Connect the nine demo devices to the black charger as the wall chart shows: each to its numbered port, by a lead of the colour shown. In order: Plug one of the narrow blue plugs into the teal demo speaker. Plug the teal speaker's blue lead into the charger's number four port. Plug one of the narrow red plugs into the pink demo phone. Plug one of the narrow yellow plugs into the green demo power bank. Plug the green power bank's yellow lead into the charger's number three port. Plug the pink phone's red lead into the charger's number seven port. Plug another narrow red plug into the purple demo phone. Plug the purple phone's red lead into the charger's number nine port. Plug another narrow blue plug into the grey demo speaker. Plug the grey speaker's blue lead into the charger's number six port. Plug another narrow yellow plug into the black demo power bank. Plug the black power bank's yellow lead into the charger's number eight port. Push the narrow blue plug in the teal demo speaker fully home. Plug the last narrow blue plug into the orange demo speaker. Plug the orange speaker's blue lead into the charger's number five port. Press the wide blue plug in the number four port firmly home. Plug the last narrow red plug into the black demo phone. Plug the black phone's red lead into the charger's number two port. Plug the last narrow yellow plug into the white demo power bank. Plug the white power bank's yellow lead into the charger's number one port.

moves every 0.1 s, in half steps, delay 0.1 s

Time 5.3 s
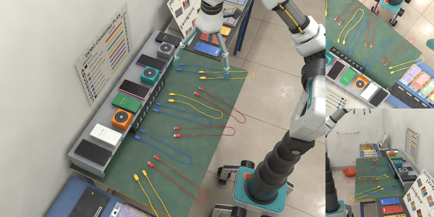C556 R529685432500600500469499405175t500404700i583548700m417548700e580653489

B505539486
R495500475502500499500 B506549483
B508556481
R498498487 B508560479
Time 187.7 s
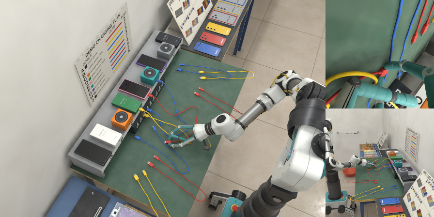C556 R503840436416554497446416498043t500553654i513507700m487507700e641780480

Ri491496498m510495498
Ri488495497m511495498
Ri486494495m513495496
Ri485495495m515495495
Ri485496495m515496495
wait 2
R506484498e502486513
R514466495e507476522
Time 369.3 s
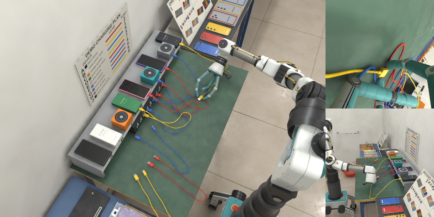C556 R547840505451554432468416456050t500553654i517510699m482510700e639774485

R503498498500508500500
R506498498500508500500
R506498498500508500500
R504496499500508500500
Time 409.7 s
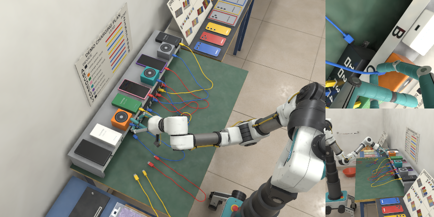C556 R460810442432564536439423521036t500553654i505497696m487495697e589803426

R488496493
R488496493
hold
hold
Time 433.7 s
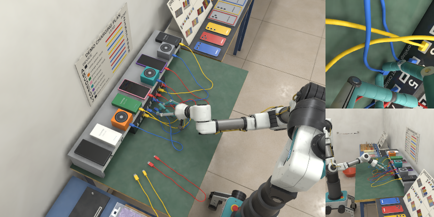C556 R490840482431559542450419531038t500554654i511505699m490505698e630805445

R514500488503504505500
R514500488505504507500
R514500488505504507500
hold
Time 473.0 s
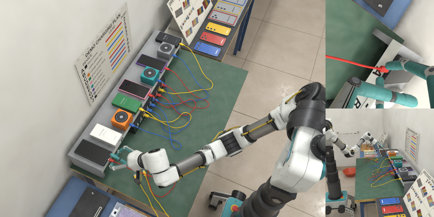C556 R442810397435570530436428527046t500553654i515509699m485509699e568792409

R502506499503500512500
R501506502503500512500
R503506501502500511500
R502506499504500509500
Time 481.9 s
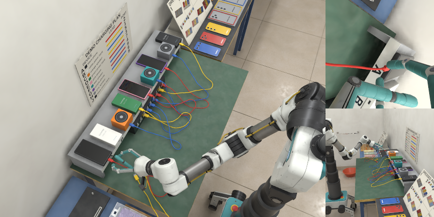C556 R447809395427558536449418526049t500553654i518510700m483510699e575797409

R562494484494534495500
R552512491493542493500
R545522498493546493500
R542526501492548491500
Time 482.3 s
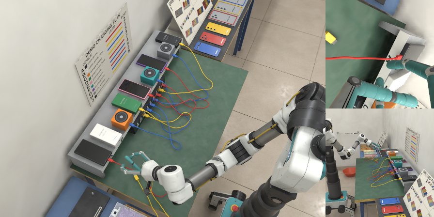C556 R458810394439562549453422541049t500553654i518510700m483510699e576797399

R541526503492546491500
R539526505490546492500
R541528503490546492500
R539528505491548494500e478474464
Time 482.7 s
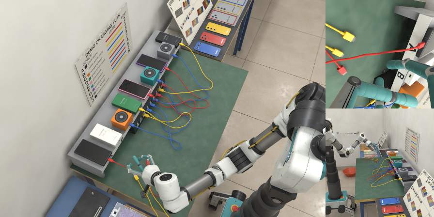C556 R466816396457568559464426557049t500553654i518510700m483510699e574794389

R539526505493548493500e468472485
R539524507493546493500e462472504
R536522507493542493500e462474512
R532520505493536493500e467478513
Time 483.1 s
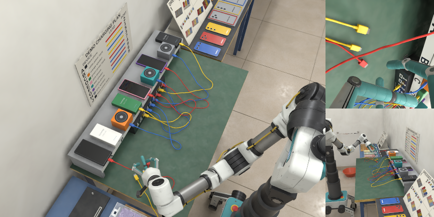C556 R473821397477572566478430569049t500553654i518510700m483510699e569790388

R524514503494528495500e474482508
R517510503495520496500e482488505
Re491492504
hold
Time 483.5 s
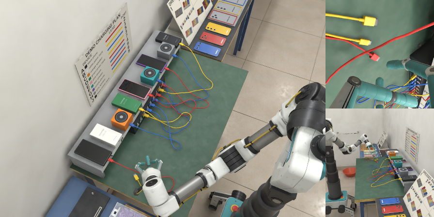C556 R477824398488574566486433573049t500553654i518510700m483510699e566788390

hold
hold
R502520506
R500540514
R499556523
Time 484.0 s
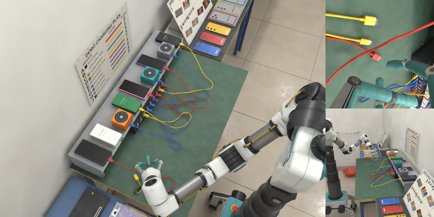C556 R477825398488574566487433573049t500553654i518510700m483510699e566788390

R495556528
R495552528
R495548525
R498538518
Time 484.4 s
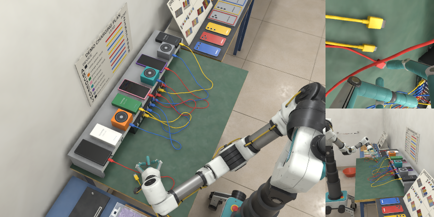C556 R477835403488574566486433573049t500553654i518510700m483510699e567790392

R499528513
hold
R501506502
hold
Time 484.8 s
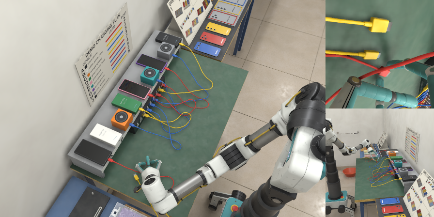C556 R476840405488574566486433573049t500553654i518510700m483510699e568790393

hold
hold
Ri492495500m507496500
hold
Ri493496500m506496500
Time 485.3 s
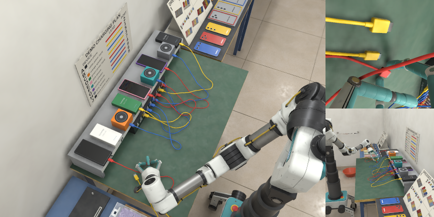C556 R476840405488574566487433573045t500553654i514509700m486508700e568790393

Ri491494498m508495499
Ri489493497m509494498
Ri488492495m511493497
Ri486492495m513493496
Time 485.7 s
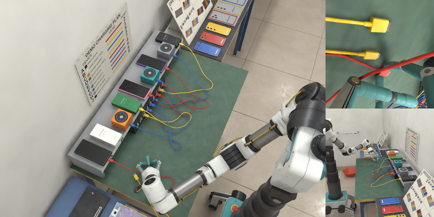C556 R476840405488574566487433573042t500553654i512506701m487507701e568790393

Rm514493495
Ri486494495m515494495
Ri485495495m515495495
Ri485496495m516496495
Ri484497495
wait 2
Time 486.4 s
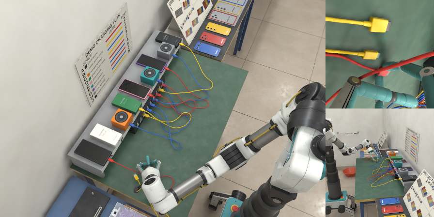C556 R476840405488574566487433573041t500553654i511506700m487507701e568790393

Ri508504500m493504500
Ri507503499m492504500
hold
Ri505502500
Ri501501501m501499500
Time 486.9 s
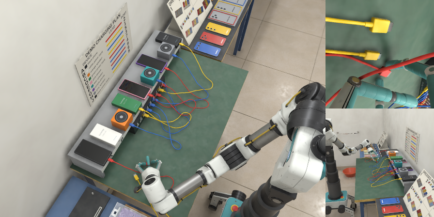C556 R476840405488574566486433573051t500553654i518509699m480511701e568790393

Ri499500500m503499499
Ri498500500
Rm502499499
hold
Rm501500500
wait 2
R503476493
R504454485
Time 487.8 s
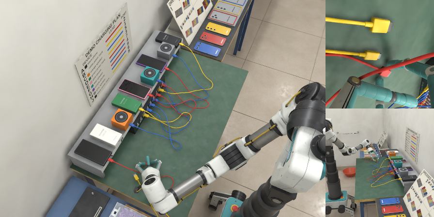C556 R476840405488574566486433573049t500553654i518510700m483510700e568790393

R508432473
R511422466e488488489
R509426467
R508440473
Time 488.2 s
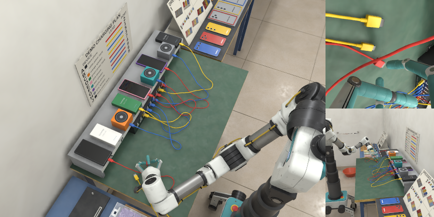C556 R477829401488575565486433573049t500553654i518510700m483510700e567789391

R506464484
R503482491
hold
hold
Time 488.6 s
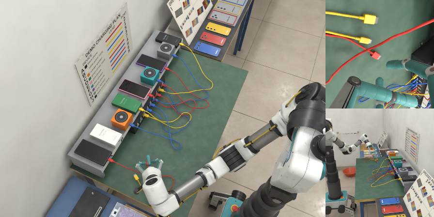C556 R478823398488575566486433573049t500553654i518510700m483510700e566788390

hold
R489516502
R476532504
R471548510e485488506
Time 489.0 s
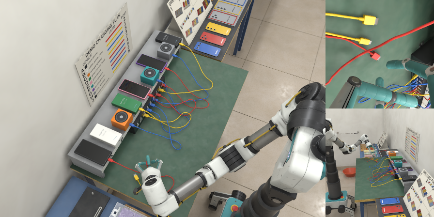C556 R476826399488574566486433573049t500553654i518510700m483510700e565787390

R475554517500498500500
R485554525
R496548527
R511536524
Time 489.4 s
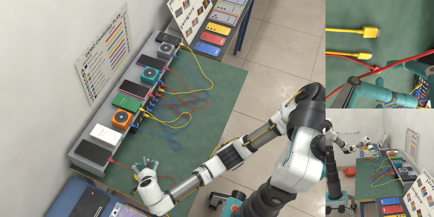C556 R473835402488574566486433573049t500553654i518510700m483510700e564787392

R524524520
R522518514
R515516507
R507512503
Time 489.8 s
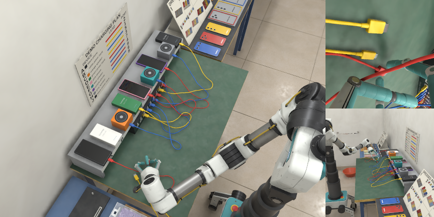C556 R476839405488574566486433573049t500553654i518510700m483510700e567790394

hold
R502500499
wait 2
Ri492496500m507496500
hold
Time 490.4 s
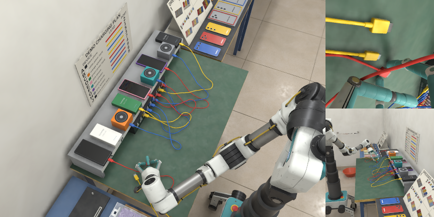C556 R476840405488574566486433573049t500553654i517510700m483510700e568790394

Ri492496500m509494499
Ri491494499m510493498
Ri490493498m512492496
Ri488492496m513491495
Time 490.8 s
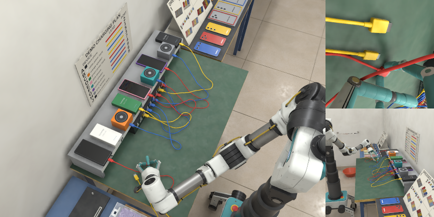C556 R476840405487574566486433573042t500553654i513507701m487507701e567790394

Ri487492495m513492495
Ri487493495m514493495
Ri486494495m514494495
Ri485495495m515495495
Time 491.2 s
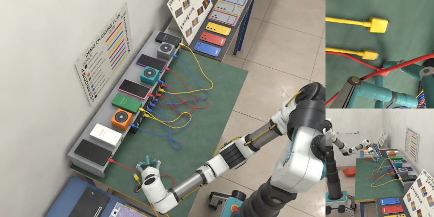C556 R476839406487574566486433573041t500553654i512506701m488506701e567790394

Ri485496495m515496495
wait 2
Ri507504500m493504500
Ri508504500m492504500
Ri508504500m492504500
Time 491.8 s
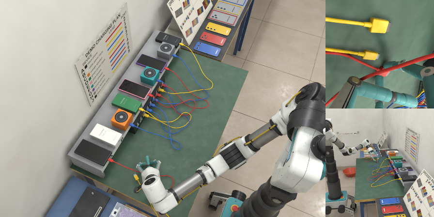C556 R476840405487574566486433573048t500553654i516509701m484509700e567790394

Ri507502500
Ri500499500m501499500
Ri497499500m503499500
Ri496499499m503499499
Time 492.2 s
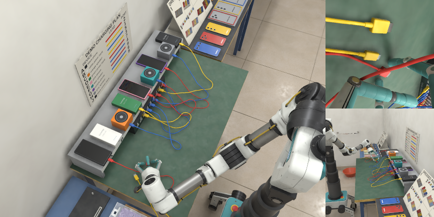C556 R476840405488574566486433573052t500553654i520510701m481510701e567790394

Ri495499499m502500499
Ri498500499
hold
Ri501500500
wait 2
Ri493496500m507496500
hold
Ri492495500m506496500
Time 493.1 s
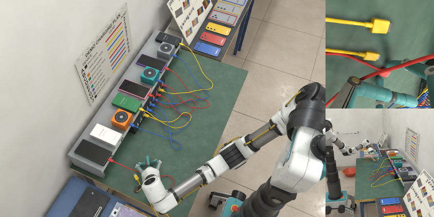C556 R476840405488574566486433573045t500553654i514509700m486508700e567790394

Ri491494498m509494498
Ri489493497m510493497
Ri488492496m512493496
Ri486492494m513493495
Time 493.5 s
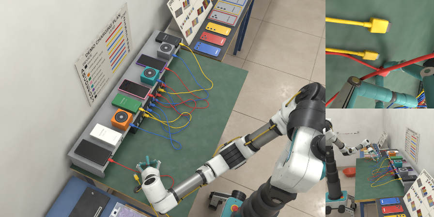C556 R476840405487574566486433573042t500553654i513507701m487506701e567790394

Ri486493495m515494495
Ri486494495
Ri485495495m516496495
hold
Rm517498494
hold
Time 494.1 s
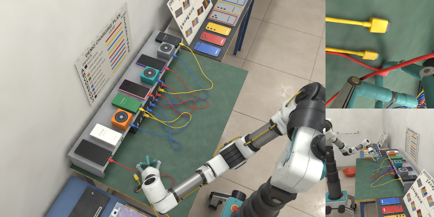C556 R476840405487574566486433573041t500553654i512506700m488506700e567790394

hold
R504482499
R507460503500496500500
R514434517500490500500
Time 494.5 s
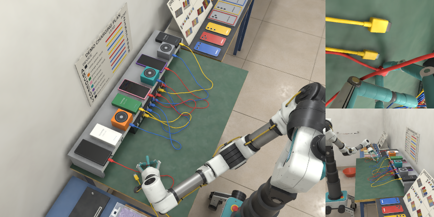C556 R476838406487574566486433573040t500553654i513503700m489506700e568791395

R525416529500482500500e522524553
R535410544500476500500
R542412554500470500500
R548426559502466499500
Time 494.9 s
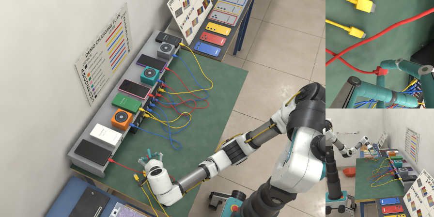C556 R479825411480575563478433571040t500553654i512500700m490508700e573796405

R551442564502464499500e565540567
R552456566502462499500e579542545
R551462567502462499500e586542531
R544468567503462501500e582534531
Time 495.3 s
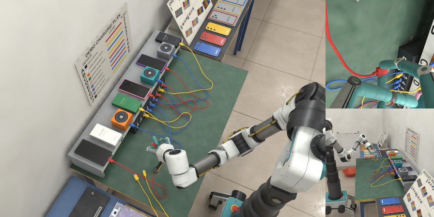C556 R487815422466575557462434565040t500553654i511498699m491511700e586803415

R535474566503462501500e574526548
R521482563503460501500
R512488560503460501500
R505492557502460499500
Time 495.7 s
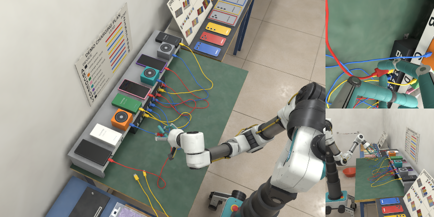C556 R492811432453575548448433553039t500553654i509497698m492512699e598807425

R501494558500460500500
R495500559500460500500
R487510560500462500500
R471532554500472500500
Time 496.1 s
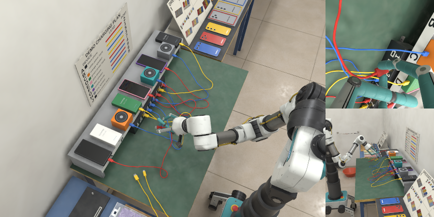C556 R491811442443575535437433539039t500553654i509497698m492512699e606805438

R456550545500482500500
R444564536
R443568530
R451564531e492494513
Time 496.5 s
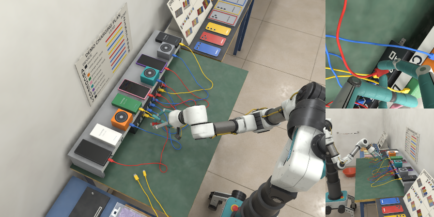C556 R483820450441575529432434532039t500553654i509497698m492512699e607804443

R462556536
R474544540
R484534537
R493520524
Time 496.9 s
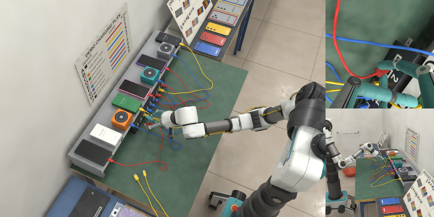C556 R477830457440575529433434532039t500553654i509497698m492512699e606803445

hold
hold
hold
R503500498m500496500
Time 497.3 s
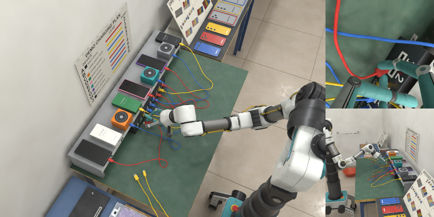C556 R476832459440575529433433532039t500553654i509497698m492512699e606803446

Ri492502498m500498500
R505500497i494502498
R504500495i496502499m507497498
hold
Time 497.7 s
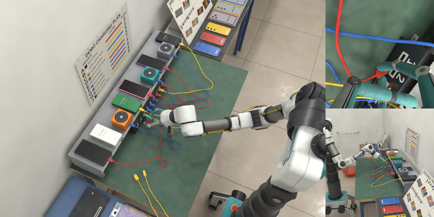C556 R476832459440575529433433532039t500553654i507497698m488513701e607803446

Rm507496498
hold
hold
R501498494497506499500
R502500492494512499500
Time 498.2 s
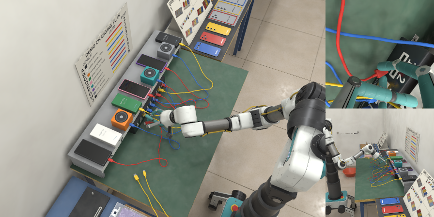C556 R476832459440575529433434532039t500553654i508497698m489513700e606803445

R502500489492516498500
R501502487491518497500
R501502487489520495500
R501500487489522495500
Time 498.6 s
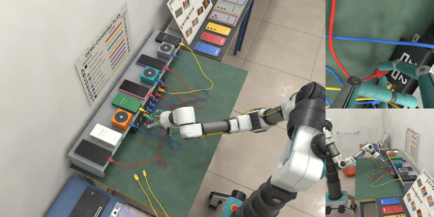C556 R477833458444577531435436542039t500553654i508497698m489513700e603804441

R500500486489522495500
R501500484491520497500
R500500486491520497500
R501500487491520497500
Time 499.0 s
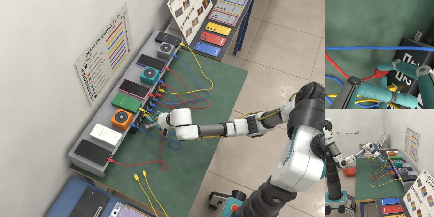C556 R477834456450580532440441554039t500553654i508497698m489513700e599804435

R501500487489522495500
R501502487489522495500
R501502487489520495500
R503502486492520496500
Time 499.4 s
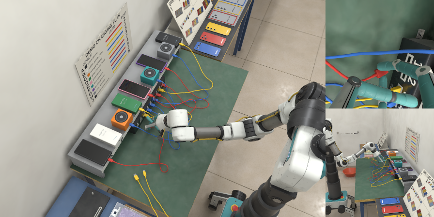C556 R478835454456584533446446565039t500553654i508497698m489513700e594804430

R502504489492520496500
R501508487492518496500
R502516492e491498494
R501520494497506499500
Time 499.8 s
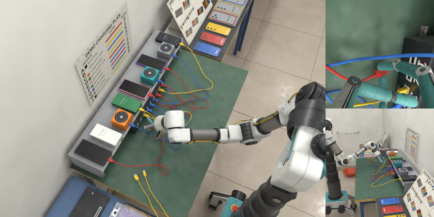C556 R478837452462586533453451573039t500553654i508497698m489513700e591804427

R502516499
hold
hold
R501504497
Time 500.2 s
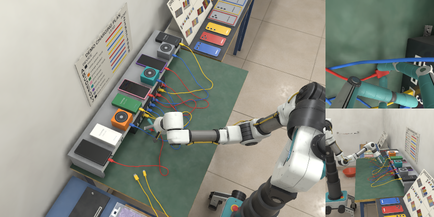C556 R478838452462586533454451574039t500553654i507498697m489513700e592804427

hold
hold
Ri502501499m497501500
Rm498501500
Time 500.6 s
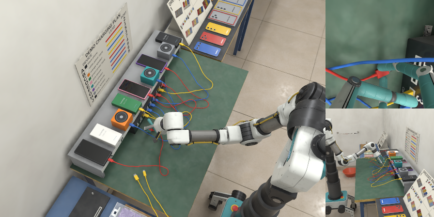C556 R478838452462586533454451574039t500553654i507498697m489514700e592804427

Rm498501499
Ri502501499
Rm501500500
Ri502502500
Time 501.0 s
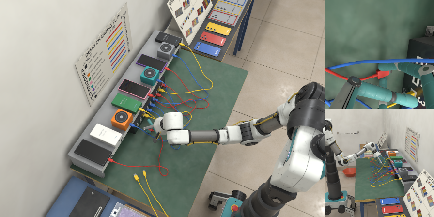C556 R478839452462587533454452574043t500553654i510499696m486515700e592804427

Ri504502501
Ri504502501
Ri504503501m500499500
Ri503505502m498497500
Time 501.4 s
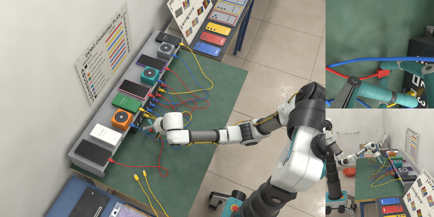C556 R478839452462587533454452574045t500553654i514501697m487515700e592804427

Ri503506501m497497499
Ri502505501m497498499
Ri501504501m497498499
Ri500502501
